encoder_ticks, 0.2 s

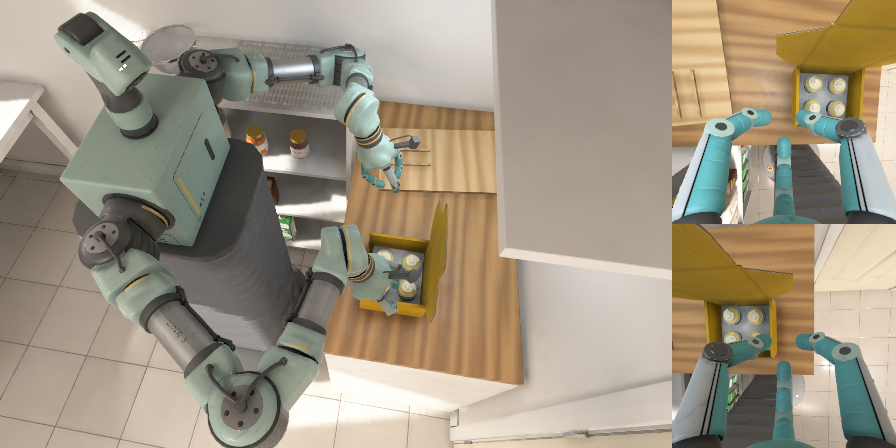R joints 97 40 -96 120 99 -94 -127, 518 -145 268, 40 6 -91, -47 -84 -26, 33, tips 0 -25 147, 21 12 147, -22 12 147. L joints 70 36 -60 124 111 -133 -114, 496 146 267, 40 -6 -92, 47 -84 26, 34, tips 0 25 147, 21 -13 146, -22 -12 146. Torso joints 494. Base. Camera 477 -448 1099, -10 48 -87, 99 17 -2
3155,2499,953,3410,3175,978,598,33,0,-25,147,21,12,147,-22,12,147,2845,2461,1363,3463,3314,537,748,34,0,25,147,21,-13,146,-22,-12,146,494,0,0,2048

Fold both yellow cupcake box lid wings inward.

3139,2466,978,3229,3284,995,422,33,0,-25,147,21,12,147,-22,13,147,2842,2414,1405,3280,3345,549,605,34,0,25,147,22,-13,146,-22,-13,146,494,0,0,2048
